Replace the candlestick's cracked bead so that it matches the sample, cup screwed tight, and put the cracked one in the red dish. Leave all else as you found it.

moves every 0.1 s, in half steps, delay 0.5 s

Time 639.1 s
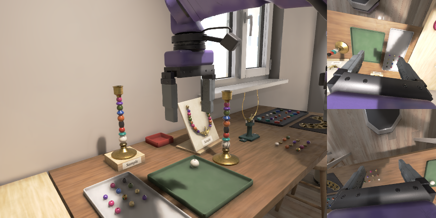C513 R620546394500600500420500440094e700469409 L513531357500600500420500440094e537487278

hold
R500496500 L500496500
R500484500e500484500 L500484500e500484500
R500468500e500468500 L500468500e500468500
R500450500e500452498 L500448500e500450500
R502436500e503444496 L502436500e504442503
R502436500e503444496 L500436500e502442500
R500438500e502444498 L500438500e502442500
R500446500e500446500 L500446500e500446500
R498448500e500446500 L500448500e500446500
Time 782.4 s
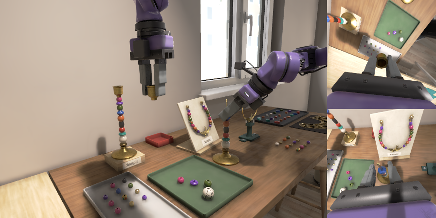C513 R548548415444571544562500579036e634505454 L493521376500600500582500442030e538442309

R442558402500474500500e434536447
R413556412500472500500e433532441
R397550420500474500500e435524439
R389544425500472500500e438518435
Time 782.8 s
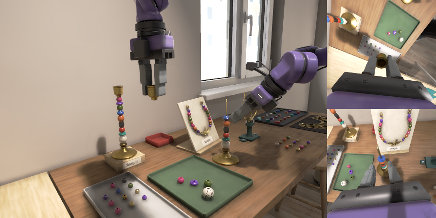C513 R555549406443571542560500580036e631507452 L493521376500600500582500442030e538442309

R390546429500474500500e444518434
R397552436498474500500e452518437
R418556449498480502500e465520447
R446554467498486502500e479518463
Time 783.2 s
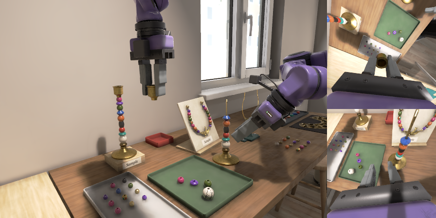C513 R546559390438571534548500588036e620512443 L493521376500600500582500442030e538442309

R474542484500492502500e491518479
R491526495
hold
hold
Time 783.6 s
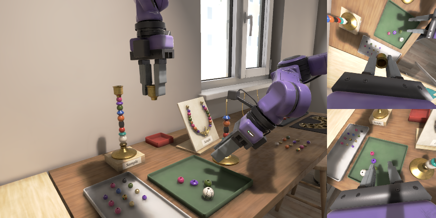C513 R528567379435571525536499593036e611515432 L493521376500600500582500442030e538442309

hold
R500516502
R500534500
R500544500
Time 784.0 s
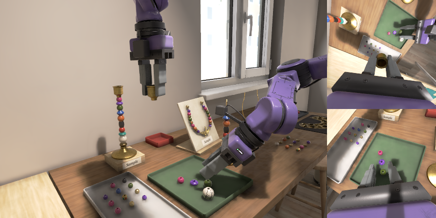C513 R523574375433571522531500595036e610518429 L493521376500600500582500442030e538442309

R500540498e503518492
R502526500
hold
hold
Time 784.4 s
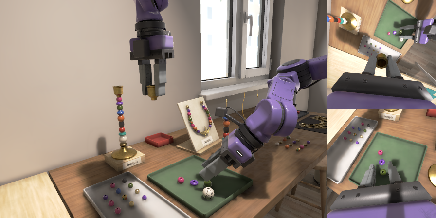C513 R523575375433571522531500595036e610518429 L493521376500600500582500442030e538442309

hold
R500500500
hold
R500500500500500500480
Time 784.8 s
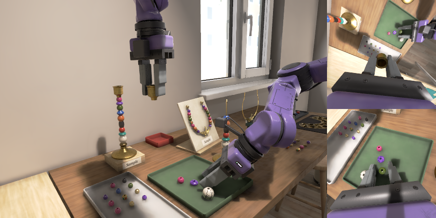C513 R523581375433571522531500595036e610520427 L493521376500600500582500442030e538442309

hold
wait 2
R500484500
R500458500
R501424506500502500500e500472516
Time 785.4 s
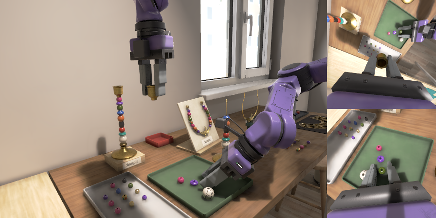C513 R523581375433571522531500595020e610520427 L493521376500600500582500442030e538442309

R506394513500504500500e505460527
R517378526500510500500e510456534
R525372542500514500500e513448538
R531376554500518500500e517444541
R534378561500522500500e519444539
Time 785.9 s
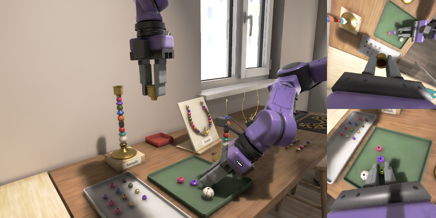C513 R523579375433571522531500595020e610519428 L493521376500600500582500442030e538442309

R536380563502524500500e521444537
R538380565502524500500e524438535
R543388572502524498500e531442538
R549402585500524498500e542444546
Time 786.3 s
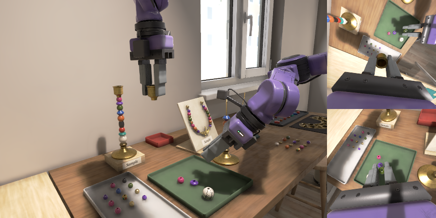C513 R525561379434571524535500594020e611512433 L493521376500600500582500442030e538442309

R556426596500526498500e556456550
R561456603500524500500e566470553
R556478594500520500500e566486549
R546496577e559498540
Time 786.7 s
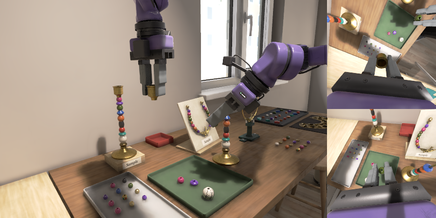C513 R531541389437571532546500589020e615503439 L493521376500600500582500442030e538442309

R533506555e548506531
R521516537e534512521
R513516522
hold
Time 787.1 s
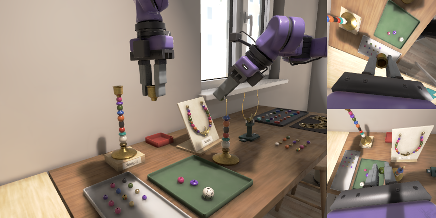C513 R540527403442571540557500582020e623495447 L493522376500600500582500442030e538443309

R503504504
hold
hold
R500500500
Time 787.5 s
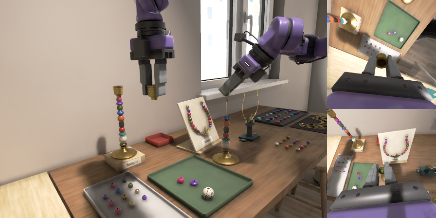C513 R547528415444571543561500579020e633496454 L493521376500600500582500442030e538442309

hold
R498502500
R498504500
R500508500
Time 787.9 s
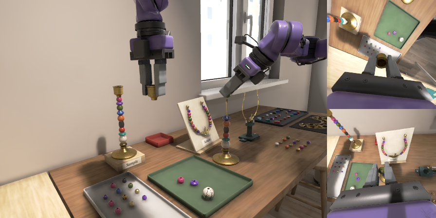C513 R547529416444571543561500579020e634497454 L493521376500600500582500442030e538442309

R500514500
R502522500
R500532500
R500550500e500530498
R500564498e504538501
R500562498e502538498
